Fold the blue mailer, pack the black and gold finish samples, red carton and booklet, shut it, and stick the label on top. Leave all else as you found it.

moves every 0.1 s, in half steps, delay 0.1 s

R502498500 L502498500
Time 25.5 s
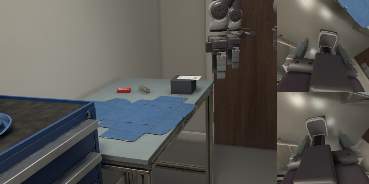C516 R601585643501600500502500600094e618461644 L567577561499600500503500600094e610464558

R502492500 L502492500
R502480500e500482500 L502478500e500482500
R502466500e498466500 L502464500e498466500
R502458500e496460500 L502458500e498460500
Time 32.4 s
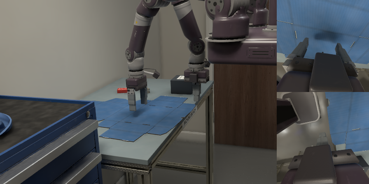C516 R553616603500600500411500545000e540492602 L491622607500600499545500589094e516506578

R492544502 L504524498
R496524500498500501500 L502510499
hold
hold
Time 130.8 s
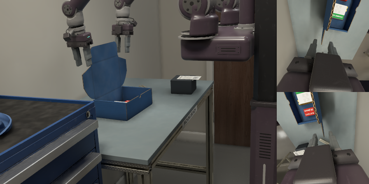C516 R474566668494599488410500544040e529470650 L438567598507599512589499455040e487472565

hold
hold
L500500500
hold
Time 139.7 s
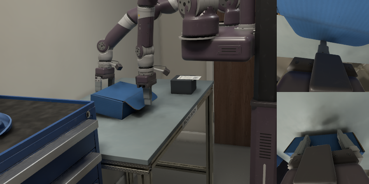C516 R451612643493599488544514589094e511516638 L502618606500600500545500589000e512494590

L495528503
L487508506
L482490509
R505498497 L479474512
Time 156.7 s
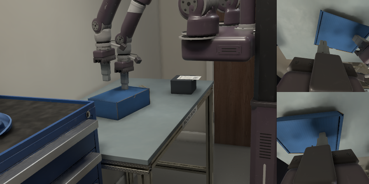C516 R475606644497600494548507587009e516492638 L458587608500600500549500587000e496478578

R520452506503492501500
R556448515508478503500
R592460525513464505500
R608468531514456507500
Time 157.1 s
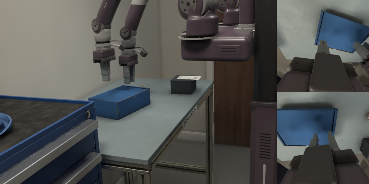C516 R486597647495600499534503594035e522479639 L458587608500600500549500587000e496478578

R613474533512454507500
R614476535512454507500
R614474535512454507500
R612474531514454507500e560462529
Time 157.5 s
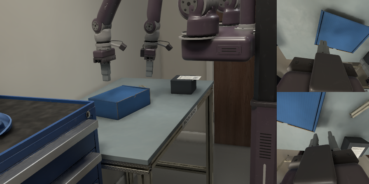C516 R511591654488599505500495600035e534467644 L458587609500600500549500587000e496478578

R610476532518454505500e562472528
R612474535524456504500e563474530
R614474535524456504500
R614474535523456502500
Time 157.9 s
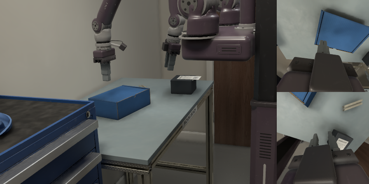C516 R535586661480597514467480592035e549461651 L459587608500600500549500587000e496478578

R615476532521456503500
R614474530520454504500
R614474530517454503500
R614474530517454503500
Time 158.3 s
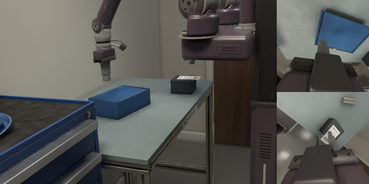C516 R559580668470594518439467572035e575457663 L459587609500600500549500587000e496478578

R614474530519456502500
R608480526519460493500
R599488526520464486500
R575506527521470503500
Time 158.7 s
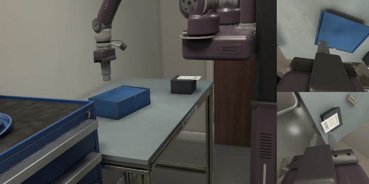C516 R581576674466592520420461545035e601454662 L459587609500600500549500587000e496478578

R549526523521474530500
R520550519523480558500
R496566515524488575500
R484566508523494571500
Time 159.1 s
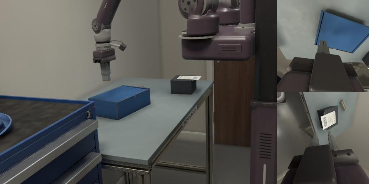C516 R586586679431568527437426524035e632479670 L459587609500600500549500587000e496478578

R481556502521498554500
R486534498515502531500
R492512497505502511500
hold
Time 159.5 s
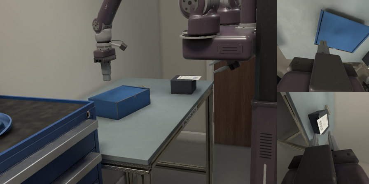C516 R583594679416544531459410516035e642502669 L459587608500600500549500587000e496478578

hold
R486516504503500507495
R469534510507500519500
R455546517509500524500
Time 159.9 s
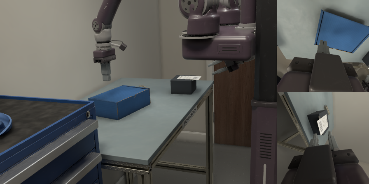C516 R580598680413537532465407513030e641510671 L459587609500600500549500587000e496478578

R447548519510500526500
R448534516509502520500
R454516515505502511500
R456506514
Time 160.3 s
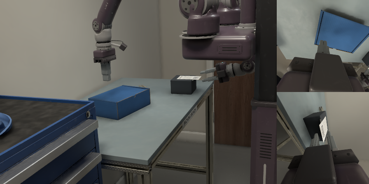C516 R569606685408522534479402508030e632526677 L459587609500600500549500587000e496478578

R458502513501502502500
R475500508
hold
hold
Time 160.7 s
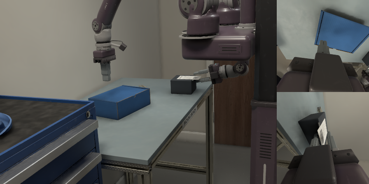C516 R563607687408521534480402508030e626528680 L458587609500600500549500587000e496478578

R501498497500500500470
R499498498
hold
hold
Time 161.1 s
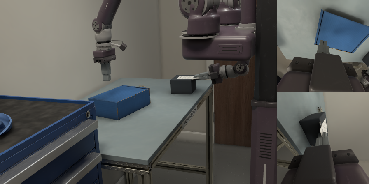C516 R563607687408521534480402508004e626528680 L459587609500600500549500587000e496478578

hold
hold
R504470498498500496500 L500500500
R505444496499500494500 L502500504
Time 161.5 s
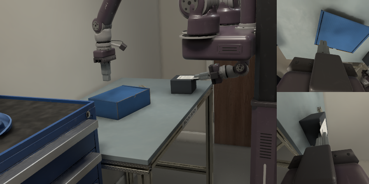C516 R563605687409523534479403508004e626525681 L459587609500600500549500587000e496478578

R502426490499496494500 L502498504500502500500
R493414481500492496500 L504496503
R461426465500480496500 L504496505503502501500
R428448450503468496500e423458543 L504498505503502501500e504502503
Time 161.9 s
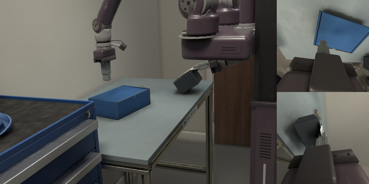C516 R560590684408530527471404508000e622507684 L459586611500600500550500586000e496478579

R400476443502458495500e384480550 L503500505500504500500e504510505
R386496441502454495500 L500502509e504510505
R382500439502454495500 L501500511e503506505
R385494435504454494500 L502498508500502500500e500502504
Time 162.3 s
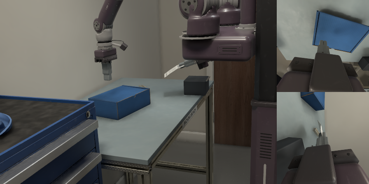C516 R536588672406534497466406496000e593503692 L459587613500600500552500585000e497480580

R390492432503454492500e403484495 L504498505e499500507
R391492434503454492500 L504498503500502500500
R388492436503454492500 L503498505
R388492436503454492500 L502498508502504499500
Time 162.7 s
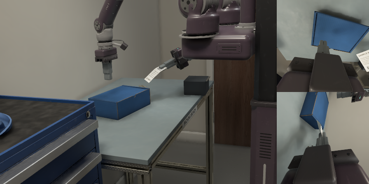C516 R512587658414539467465408482000e559496686 L460587614500600499553501585000e497480581

R392492436501454493500 L503498507
R395490437502454495500 L503498507500502500500
R396492439504454494500 L503498507500502500500
R397492442503454492500 L503498505
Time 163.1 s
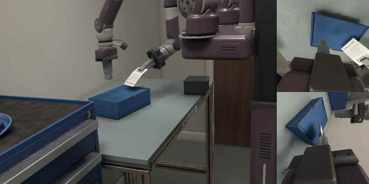C516 R488586645433544440468410469000e536493672 L460587617500600500555500583000e497481582

R412492449501460493500 L502498504500502500500
R430494460502470495500 L502498504
R460496477502484499500
R489496492502494499500
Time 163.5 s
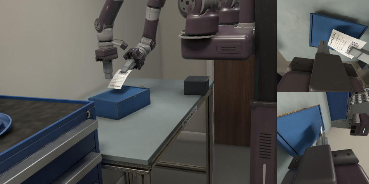C516 R473585637450547427473412462000e526495664 L460587618500600500556500583000e497481583

L504496498
R502498499
hold
hold
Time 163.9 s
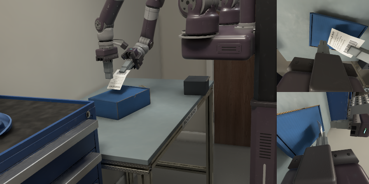C516 R473585637451548427473412461000e526495664 L460587618500600500556500583000e498481582

R504518494 L509520505
R510538489503500501500 L517542512
R513548490504502500500 L521556517501502502500
R514550491 L520560515
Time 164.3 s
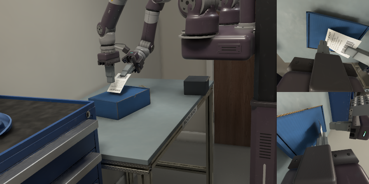C516 R475592635451549428472413460000e525500663 L463595620500600499556501583000e498487585

R511546495 L512558507
R507538501498500501500 L505548502
R503520501 L502534499
R502506499 L501524497
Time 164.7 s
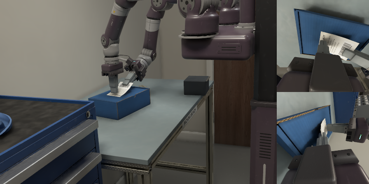C516 R476600636450548428473412461000e525508664 L465606622500600499557501582000e497495588

hold
L501502497
hold
hold
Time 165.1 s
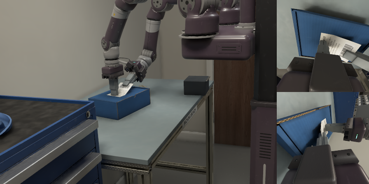C516 R476601635450548428473412460000e525508664 L464607622499600500557500582000e497496588

R502496499500498500514
R505492502
R516484519500500500500
R530478541 L501500497
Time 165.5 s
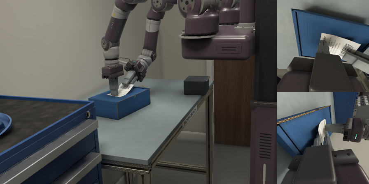C516 R477599637450548428473412460014e526507665 L464607622500600500557500582002e497496588

R549474565 L504490498
R560472584 L510482506500500500531
R563468590500506500500 L524486531500500500500
R562464588500516500500 L534496548
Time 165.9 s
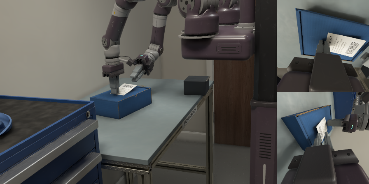C516 R488594654448548429472412461014e536502677 L467605625500600500557500582032e499495589

R557454583500536500500 L526506536
R549444574500554500500 L510512511
R540446561501556497500 L501514497
R532454544501548497500 L500508496
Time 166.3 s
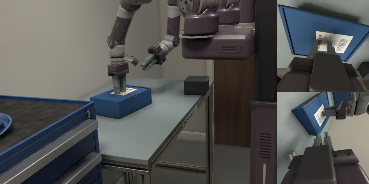C516 R499583670428548451460412473014e551489683 L470607630500600500557500582032e500498592

R518474525500530500500 L502494499
R504492509 L504482505
L511482519
L518494525
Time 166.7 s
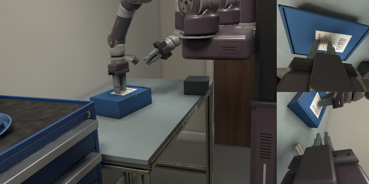C516 R501580674422548461457412478014e555485684 L471605632500600500557500582032e502497593

L516506515
L506512504
L502514499
L499510498
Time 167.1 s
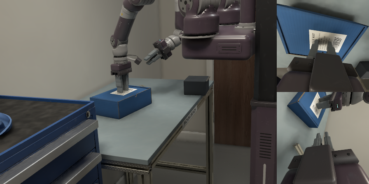C516 R502580674422548460457412478014e555485684 L473607634500600500557500582032e503499595

L501508497
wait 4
R499498498
hold
R499498498
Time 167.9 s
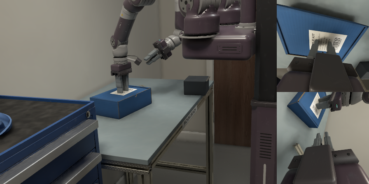C516 R501580674422548460457412478014e555485684 L473607634500600500557500582032e502499595

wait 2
R533500500499510498500 L495494504
R569504501500520496486 L496482515
R598508502502528495500 L514482533
R616508502501534493500 L530494544
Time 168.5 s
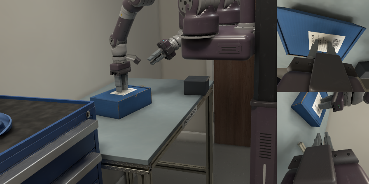C516 R511581675419550469453413483000e565484686 L472605637500600500557500582032e504499596

R625510503499536494500 L524506528
R625512503501536493500 L509512509
R623512502500536491500 L499514498
R623512502500536491500 L498512496
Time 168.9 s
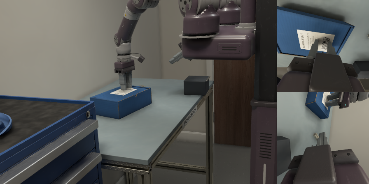C516 R538584676416554492446416496000e591484688 L477607643500600500557500582032e505503599

R623512502500536491500
R623514503500536491500
R621518502498534492500
R614524501498530492500e622514444
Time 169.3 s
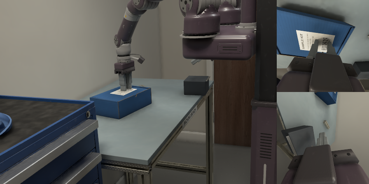C516 R565586677420558514443419511000e621486679 L476607643500600500557500582032e505503599

R597538498499524494500e599530453
R576554493500516496500
R558570488
R542578487
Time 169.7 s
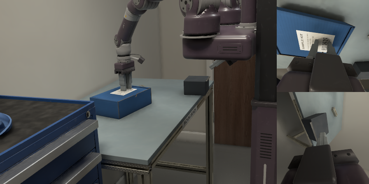C516 R585596676425560526443420520000e640496669 L476607643499600501557500582032e505503599

R521576492
R501566497
R486560502
R478552506
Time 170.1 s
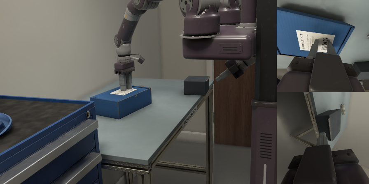C516 R588612675425560526443420520000e642512669 L476607643499600501557500582032e505503599

R484530503
R496508500499502498500
hold
hold
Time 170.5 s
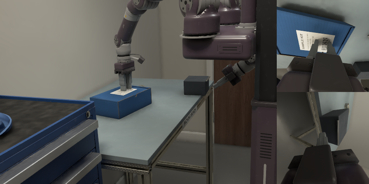C516 R586618676425561526443421521000e640515670 L476607643499600501557500582032e505503599

R482496509501500497500 L499480494
R467494518 L497450488499500498540
R464494517501500497500 L484436466500500500540
R468496513 L474442435500500500540
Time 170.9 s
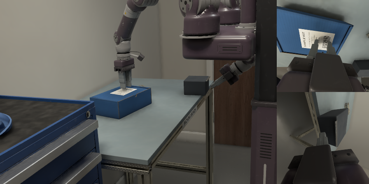C516 R581617678426562526442421521000e634514675 L476600641500600500557500582049e505494596

R469498508 L464450415499500498529
R499500498500500500510 L505504506500500500500
R499498498500500500505
R498504505
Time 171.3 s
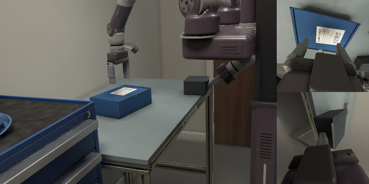C516 R580616678426562526441422521010e633514676 L474596636500600501557499582094e504492595

hold
hold
R500496496
R497496499
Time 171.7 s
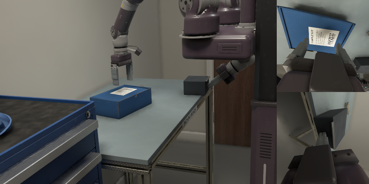C516 R579617679426562526441422521000e633514676 L474597637500600501557500582094e504492594

R493498503
R488498503
R485498505
R483498506
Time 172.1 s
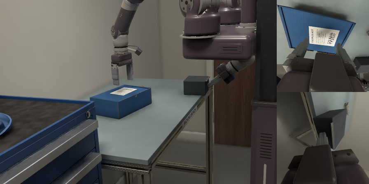C516 R579616679426562526441422521000e631514677 L474596637499600501557500582094e504492595

R481500507
R478502506
R477504507
R496500500500500500500
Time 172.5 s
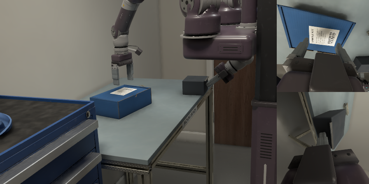C516 R578616680426562526441422521000e630513678 L474596637499600501557500582094e504492595

hold
R496500500
hold
hold
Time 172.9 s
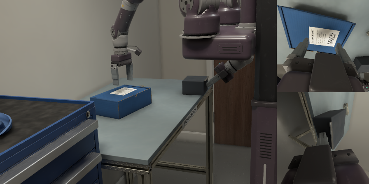C516 R578616680426563526441422521000e630513678 L474596637499600501557500582094e504492595

hold
R497500499
R499500498
R501500497
